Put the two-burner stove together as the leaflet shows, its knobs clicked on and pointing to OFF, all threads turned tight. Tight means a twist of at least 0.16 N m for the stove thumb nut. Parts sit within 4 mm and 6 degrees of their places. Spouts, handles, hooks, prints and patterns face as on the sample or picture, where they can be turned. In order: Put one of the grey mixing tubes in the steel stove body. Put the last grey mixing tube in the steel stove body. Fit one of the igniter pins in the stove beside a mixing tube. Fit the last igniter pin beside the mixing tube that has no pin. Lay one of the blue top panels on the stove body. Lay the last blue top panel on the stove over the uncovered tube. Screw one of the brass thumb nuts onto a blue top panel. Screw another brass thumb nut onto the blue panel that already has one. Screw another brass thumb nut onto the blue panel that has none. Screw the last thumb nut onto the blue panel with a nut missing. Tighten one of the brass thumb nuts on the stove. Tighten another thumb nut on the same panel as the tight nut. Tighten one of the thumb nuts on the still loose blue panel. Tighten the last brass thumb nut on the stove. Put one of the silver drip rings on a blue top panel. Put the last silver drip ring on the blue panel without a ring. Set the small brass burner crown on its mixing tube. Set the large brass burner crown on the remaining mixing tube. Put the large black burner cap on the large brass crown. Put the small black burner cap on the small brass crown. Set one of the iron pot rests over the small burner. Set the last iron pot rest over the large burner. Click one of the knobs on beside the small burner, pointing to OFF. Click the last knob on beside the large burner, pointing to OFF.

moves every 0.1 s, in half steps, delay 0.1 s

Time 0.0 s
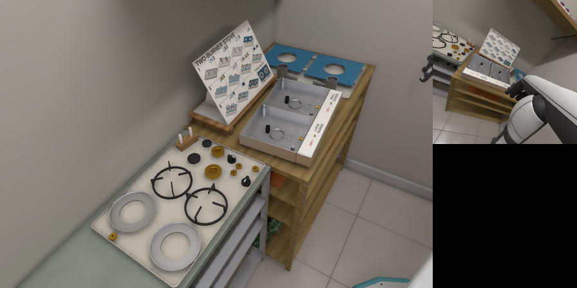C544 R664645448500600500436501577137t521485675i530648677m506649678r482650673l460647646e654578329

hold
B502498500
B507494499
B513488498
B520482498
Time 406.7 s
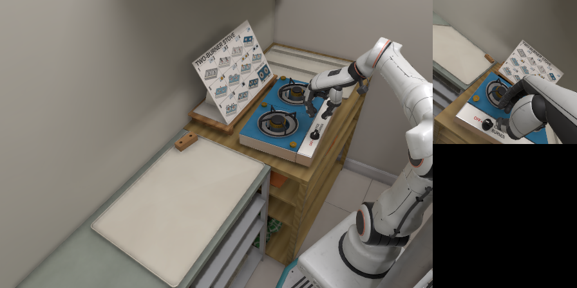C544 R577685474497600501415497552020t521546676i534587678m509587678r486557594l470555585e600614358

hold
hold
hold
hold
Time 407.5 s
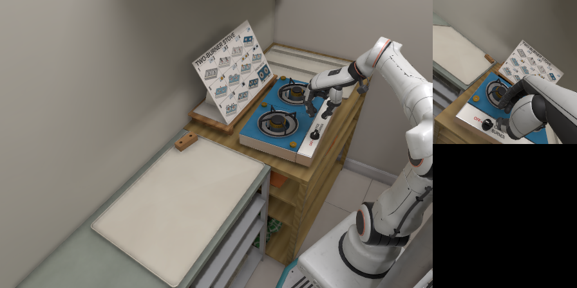C544 R577685474497600501415497552020t521546676i534587678m509587678r486557594l470555585e600614358

done
